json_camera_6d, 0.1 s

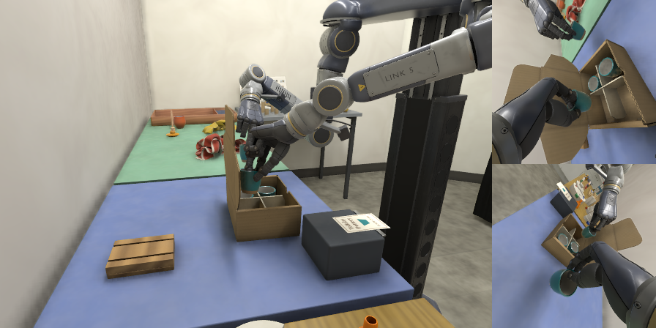R 8 -51 898, -23 95 19, 19 24 -95, 0, tips 15 41 124, 23 54 125, 6 51 125, -10 43 56, -22 42 51. L 22 23 665, -48 87 10, 46 34 -82, 1, tips 14 -38 124, 24 -52 125, 6 -57 125, -10 -42 56, -22 -42 51. Base. Camera 374, -1 -95 -32
{"right": {"position": [0.008, -0.051, 0.898], "rotation": [0.955, 0.182, 0.234, 0.188, 0.239, -0.953], "gripper": 0.000, "thumb": [0.015, 0.041, 0.124], "index": [0.023, 0.054, 0.125], "middle": [0.006, 0.051, 0.125], "ring": [-0.010, 0.043, 0.056], "little": [-0.022, 0.042, 0.051]}, "left": {"position": [0.022, 0.023, 0.665], "rotation": [0.750, 0.347, 0.563, 0.458, 0.340, -0.821], "gripper": 0.001, "thumb": [0.014, -0.038, 0.124], "index": [0.024, -0.052, 0.125], "middle": [0.006, -0.057, 0.125], "ring": [-0.010, -0.042, 0.056], "little": [-0.022, -0.042, 0.051]}, "base": [0.000, 0.000, 0.000]}

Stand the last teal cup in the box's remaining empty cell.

{"right": {"position": [0.008, -0.052, 0.898], "rotation": [0.955, 0.183, 0.234, 0.188, 0.239, -0.953], "gripper": 0.000, "thumb": [0.015, 0.058, 0.118], "index": [0.022, 0.047, 0.122], "middle": [0.005, 0.044, 0.121], "ring": [-0.011, 0.043, 0.055], "little": [-0.022, 0.042, 0.050]}, "left": {"position": [0.022, 0.026, 0.666], "rotation": [0.755, 0.331, 0.566, 0.459, 0.349, -0.817], "gripper": 0.000, "thumb": [0.017, -0.053, 0.119], "index": [0.021, -0.045, 0.123], "middle": [0.005, -0.049, 0.121], "ring": [-0.011, -0.043, 0.056], "little": [-0.022, -0.042, 0.051]}, "base": [0.000, 0.000, 0.000]}
